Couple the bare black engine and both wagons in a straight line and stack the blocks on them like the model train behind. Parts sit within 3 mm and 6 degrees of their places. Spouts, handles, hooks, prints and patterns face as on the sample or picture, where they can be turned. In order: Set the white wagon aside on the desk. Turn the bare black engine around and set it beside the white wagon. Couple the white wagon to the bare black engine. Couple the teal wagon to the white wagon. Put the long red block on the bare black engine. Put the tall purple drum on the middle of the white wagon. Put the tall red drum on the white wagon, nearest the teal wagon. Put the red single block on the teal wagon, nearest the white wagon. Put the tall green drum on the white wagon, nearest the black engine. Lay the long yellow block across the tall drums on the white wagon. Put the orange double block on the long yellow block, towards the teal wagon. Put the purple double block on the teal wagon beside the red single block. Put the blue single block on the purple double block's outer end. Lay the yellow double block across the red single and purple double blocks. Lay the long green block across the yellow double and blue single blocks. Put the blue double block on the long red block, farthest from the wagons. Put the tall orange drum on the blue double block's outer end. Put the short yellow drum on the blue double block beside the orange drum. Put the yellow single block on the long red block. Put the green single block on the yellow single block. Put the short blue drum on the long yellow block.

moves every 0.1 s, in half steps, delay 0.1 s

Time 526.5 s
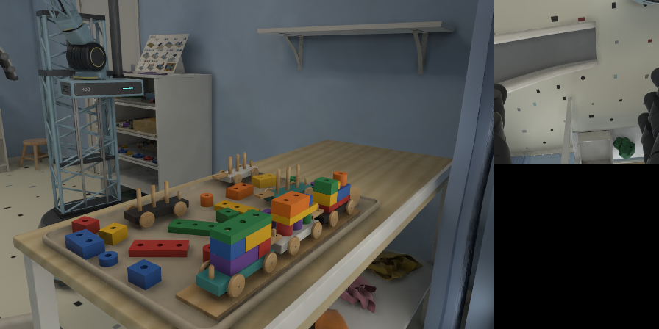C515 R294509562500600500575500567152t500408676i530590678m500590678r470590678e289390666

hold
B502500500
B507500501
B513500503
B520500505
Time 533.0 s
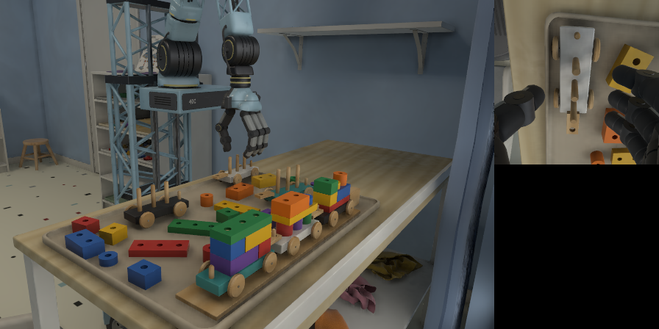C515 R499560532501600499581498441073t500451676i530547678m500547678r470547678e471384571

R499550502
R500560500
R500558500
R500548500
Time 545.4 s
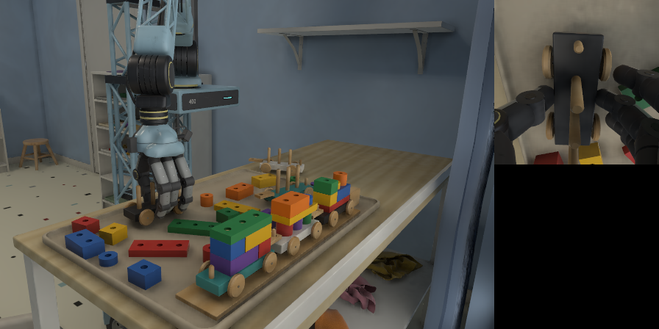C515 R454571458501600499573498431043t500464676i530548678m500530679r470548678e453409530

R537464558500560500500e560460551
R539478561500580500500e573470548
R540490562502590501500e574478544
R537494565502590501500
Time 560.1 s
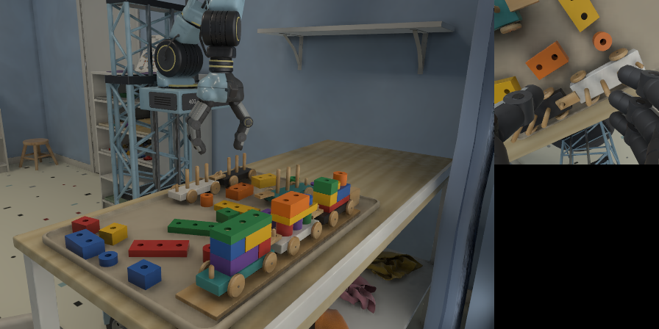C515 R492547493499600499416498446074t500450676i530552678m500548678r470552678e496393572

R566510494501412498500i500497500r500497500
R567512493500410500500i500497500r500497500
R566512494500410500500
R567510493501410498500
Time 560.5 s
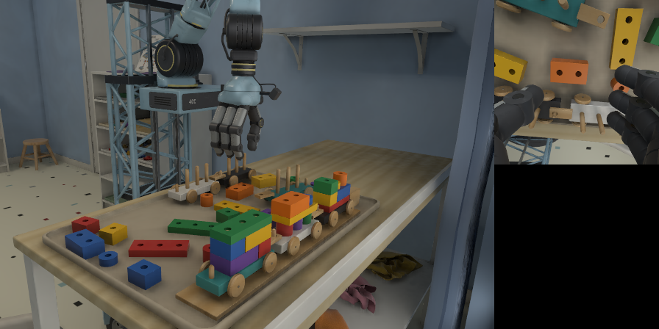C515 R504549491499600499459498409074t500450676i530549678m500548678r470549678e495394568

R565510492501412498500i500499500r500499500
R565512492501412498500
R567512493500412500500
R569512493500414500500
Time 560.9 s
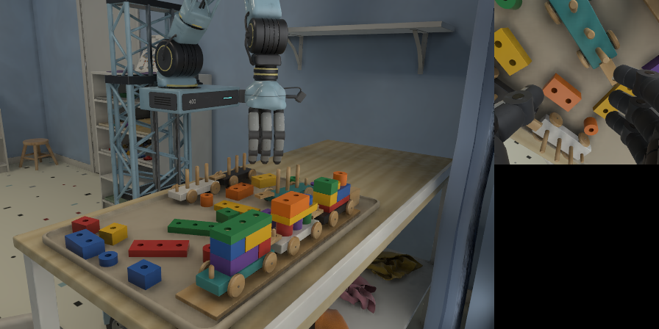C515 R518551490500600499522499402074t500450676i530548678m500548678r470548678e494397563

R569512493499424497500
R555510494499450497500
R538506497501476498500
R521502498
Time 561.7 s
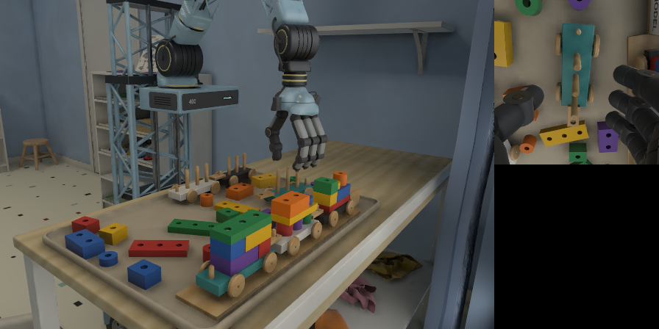C515 R532554489501600500564499423074t500450676i530548678m500548678r470548678e495400559

R500528500e518514495
R499550502497500501500e524524485
R499564502e522532475
R498570499e519536467
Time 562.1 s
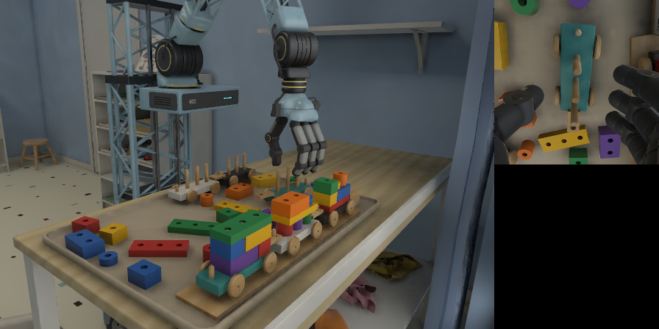C515 R532561489500600499564499423074t500450676i530548678m500548678r470548678e499405556

R498566499e519538467
R500550500e515528476
R500534500
R500518500
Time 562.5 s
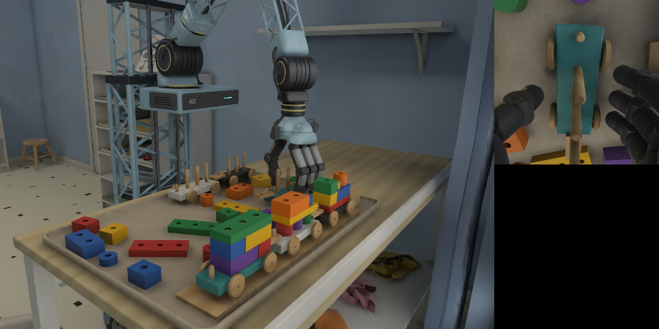C515 R532573489500600499564499423074t500450676i530548678m500548678r470548678e503411550

hold
hold
hold
hold
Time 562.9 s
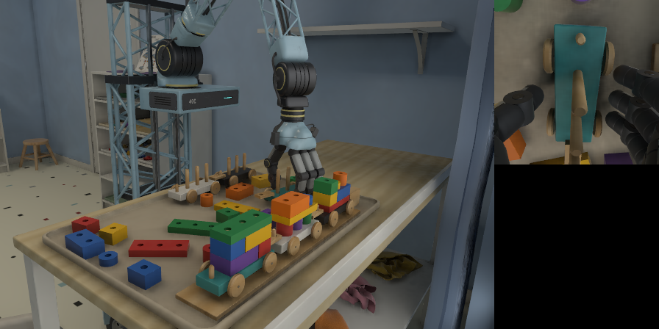C515 R532575489501600498564498423074t500450676i530548678m500548678r470548678e503411550

Rt500511500m500489500
Rt500515500m500487501
Rm500487500
Rm500488500
hold
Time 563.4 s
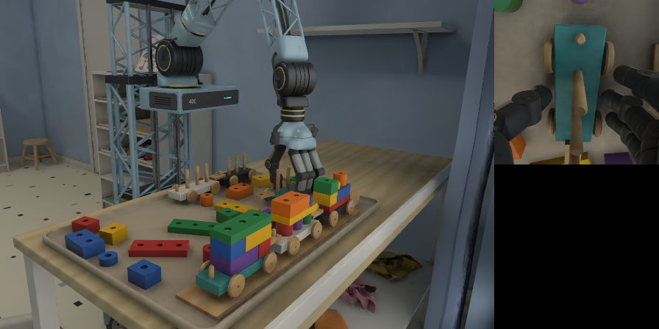C515 R532575489501600498564498423047t500463676i530548678m500534678r470548678e503411550

Rt500503500m500495500
Rt500504499m500493499
Rt500505499m500490498
Rt500506499m500487498
Rt500507499m500485497
Rt500508498m500484496
Rt500509498m500483495
R499498502
R497488501
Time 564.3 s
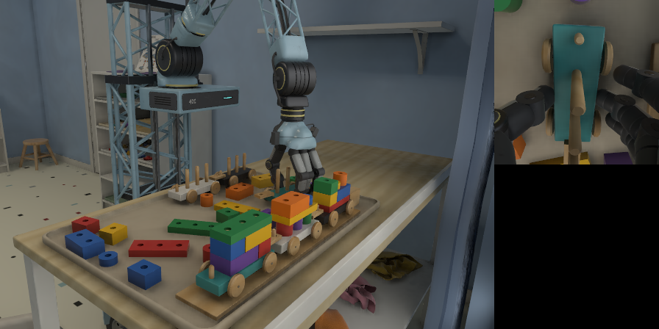C515 R532575489501600498564498423043t500464676i530548678m500530679r470548678e503411550

R492474499500504500500
R467464490500514500500
R440460482500530500500
R419464475503556499500
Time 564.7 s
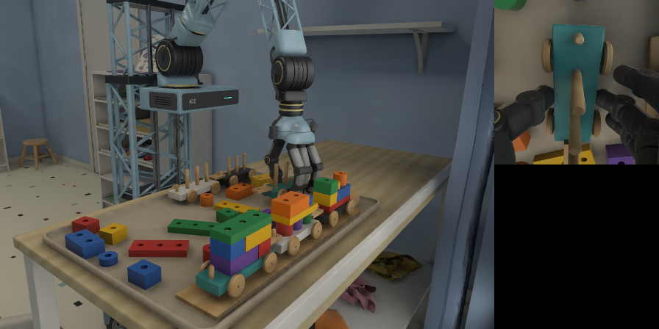C515 R526568487501600498556498417043t500464676i530548678m500530679r470548678e499407552

R413468474501578498500
R411476473500592500500
R411478473502594501500
R413478474502594501500
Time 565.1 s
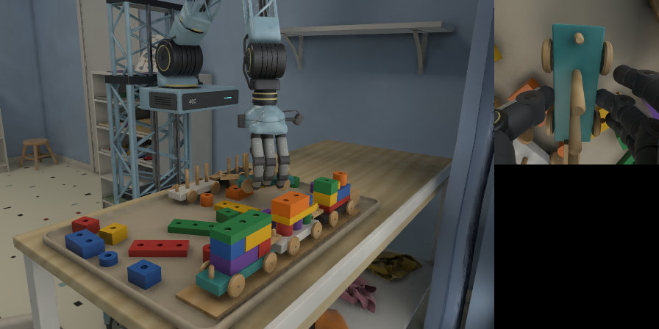C515 R510563482501600499505498400043t500464676i530548678m500530679r470548678e495404553

R411478473499592502500
R410478475499592502500
R411480473500592500500
R411480473502594501500
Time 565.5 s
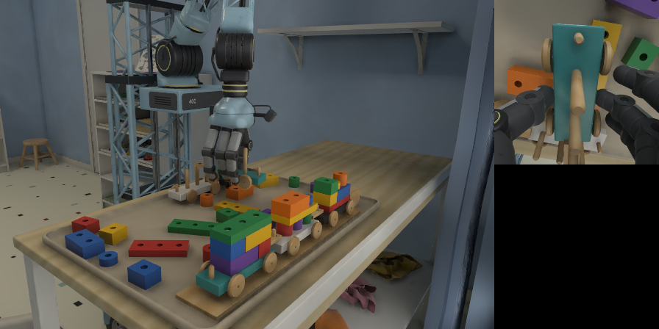C515 R489558476500600499435499424043t500464676i530548678m500530679r470548678e495404553

R411478473501594503500e515516491
R411478473499594502500e516518489
R412478472499592502500
R409480473500592500500
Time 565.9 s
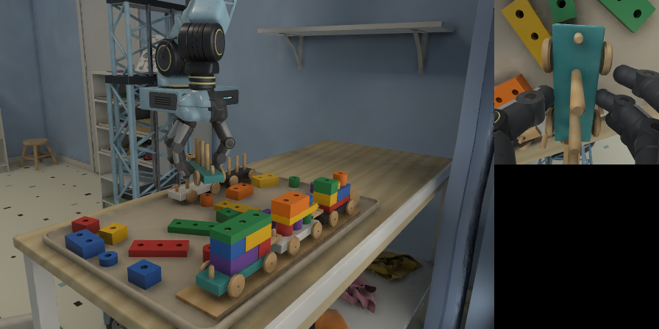C515 R473555471499600500403499474043t500464676i530548678m500530679r470548678e497407551

R411486473500592500500
R411500473499592502500
R414518472499588502500
R428546479500566500500
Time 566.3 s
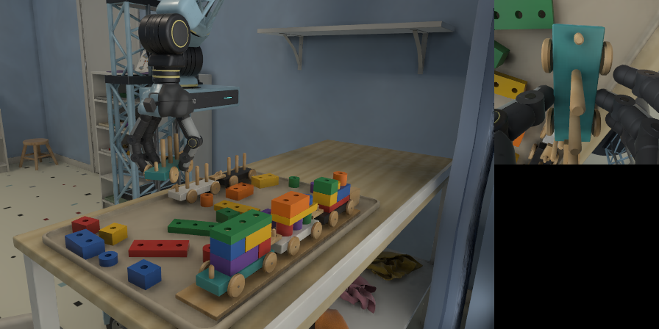C515 R454553465499600500408499539043t500464676i530548678m500530679r470548678e497414543

R449566486500540500500
R473564492499518502500
R490544498
R497520501
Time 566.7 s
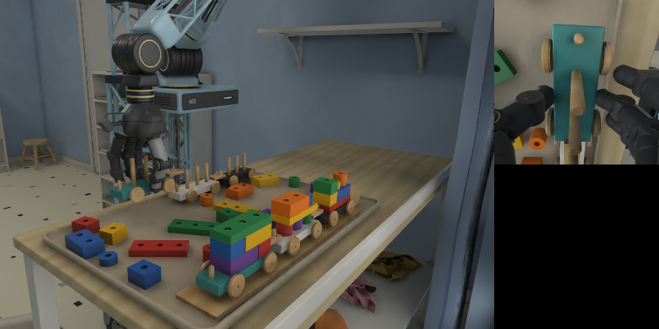C515 R445565462500600501422499562043t500464676i530548678m500530679r470548678e496423534

R499506502
hold
hold
R501504503
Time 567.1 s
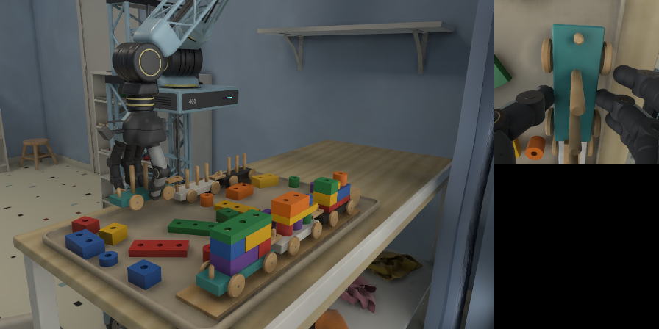C515 R445567462499600500421499562043t500464676i530548678m500530679r470548678e496423534

R500510504
R500514504e505514494
R500516500e506516492
R500520500e502516490
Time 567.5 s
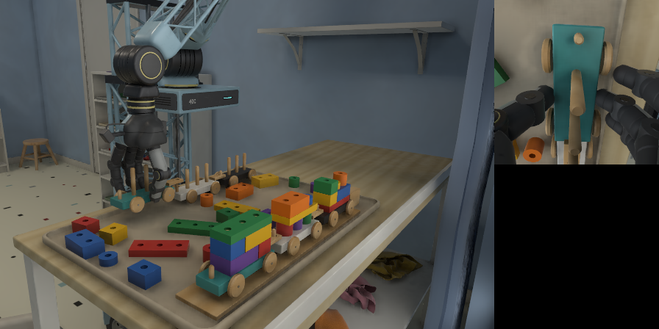C515 R445569462499600500421499562043t500464676i530548678m500530679r470548678e497425533

R500522500e499514488
R499522502e499512488
R500518500e498510490
R500510500500500500500e498506495
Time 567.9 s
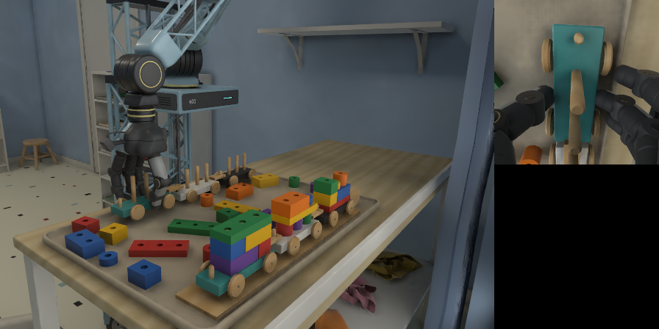C515 R445574462499600501421499562043t500464676i530548678m500530679r470548678e497428530

hold
Rt500502499m500498499
Rt500503499m500497499
Rm500497499
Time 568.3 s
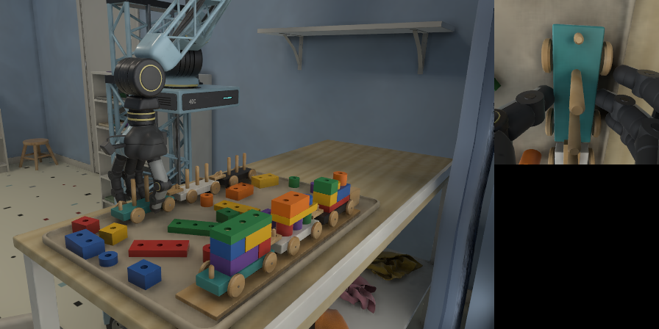C515 R445575462499600501421499562044t500463676i530548678m500531679r470548678e497428530

R500498500t500502500m500498500
R500496500t500500501m500499500
Rt500499500i500501500m500499500r500501500
Ri500502500m500500499r500502500
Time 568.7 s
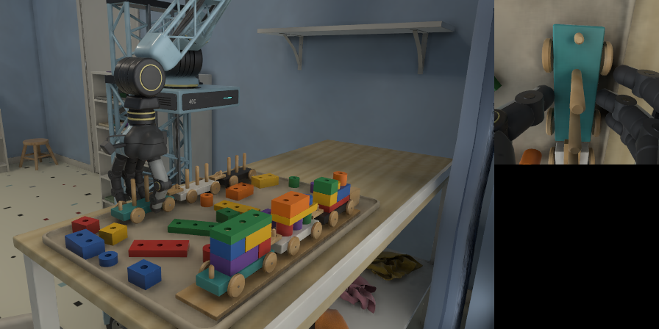C515 R445574462499600501421499562047t500462676i530549678m500532679r470549678e497428530

Rt500499500m500501500
R500498500t500497500i500504500m500503500r500504500
R500488500t500492500i500507500m500508500r500507500
R500472500t500488499i500508500m500512499r500508500
R502440496500496500500i500505500m500513499r500505500
R504416491502486501500i500501500r500501500
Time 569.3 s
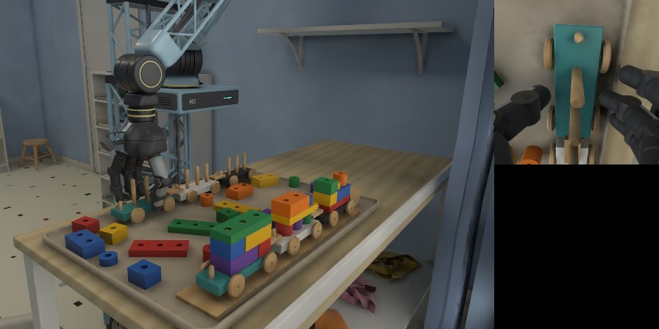C515 R445570462499600500421499562064t500454676i530556678m500541678r470556678e497424533

R509412480502458501500t500498500i500499500r500499500
R511424470502430501500i500498500r500498500
R519442454500414500500i500497500r500497500
R522462442500410500500i500497500r500497500
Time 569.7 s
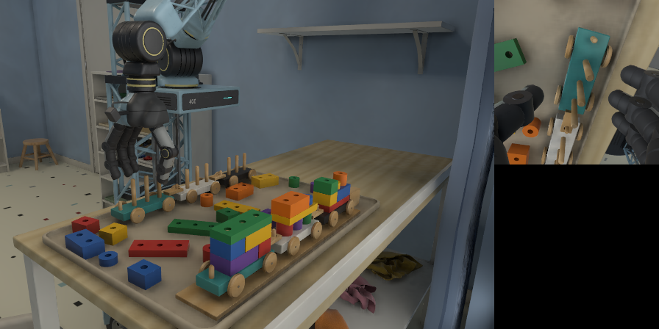C515 R447553457498600501405498530074t500450676i530556678m500547678r470556678e492415538

R525486434500410500500i500497500r500497500e470504478
R526506431500410500500i500497500r500497500
R528520432500408500500i500497500r500497500
R526526431500408500500i500497500r500497500
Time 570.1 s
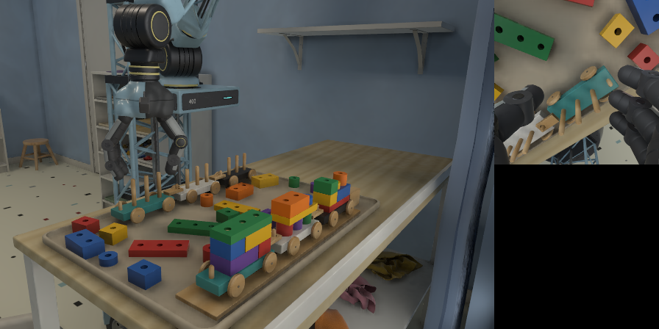C515 R453551444498600500406498465074t500450676i530552678m500548678r470552678e486417532

R526530433498410499500i500496500r500496500
R527530433498410499500
R526534437498410499500
R526538437498410499500
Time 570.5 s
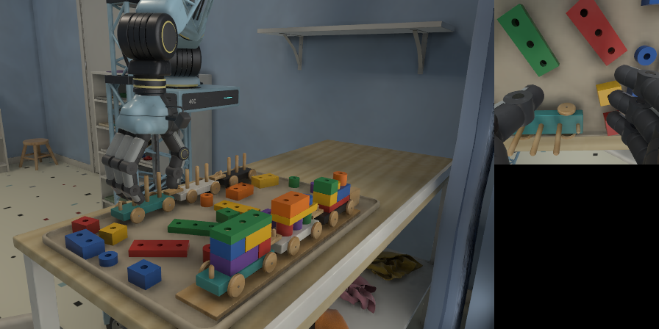C515 R459558428498600499455498411074t500450676i530549678m500548678r470549678e478425523

R522546440498418499500i500499500r500499500
R522550446499430497500
R514546463499458497500
R508536482
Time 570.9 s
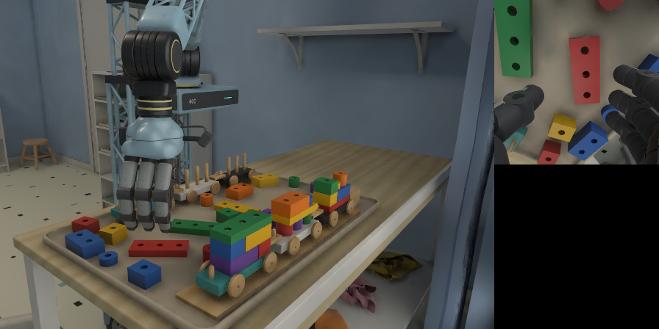C515 R463567418500600498500498400074t500450676i530548678m500548678r470548678e472435514

R504520495498498499500
hold
hold
hold
